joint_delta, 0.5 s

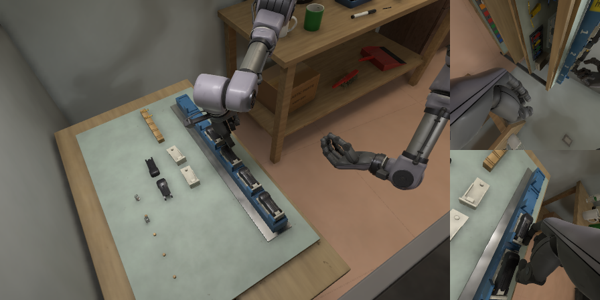R joints -17 10 102 12 -105 139, 231 -326 74, 13 42 -90, -76 -54 -36, 17, tips 15 24 108, 23 69 110, 5 44 74, -11 40 66, -27 38 59. L joints -6 -9 46 63 -86 21, 99 -60 41, -45 -80 40, -11 50 86, 10, tips 15 -34 124, 22 -59 125, 5 -59 125, -12 -60 122, -31 -61 110. Torso joints 661. Base. Camera 716 -111 707, -56 -27 -78, -37 93 -5

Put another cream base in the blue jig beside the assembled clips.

R499471533369507328506t500495500i500504499m500500500r500500500l500500500 L499500502500499501499t500500500i500500499m500501499r500500500l500499500 B500500500
